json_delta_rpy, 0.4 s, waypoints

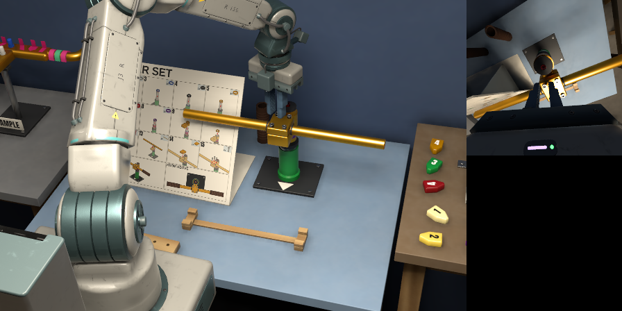R 613 -119 1005, 0 0 -100, -34 -94 0, 17. Base. Camera -553 -461 1860, 73 28 -63, 31 -95 -6

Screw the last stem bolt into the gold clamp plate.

{"arm": {"position": {"x": 0.0, "y": 0.0, "z": 2.0}, "rotation": {"roll": 0.0, "pitch": 0.0, "yaw": 53.3}}, "base": {"forward": 0.1, "left": 0.0, "turn_left": 0.0}}
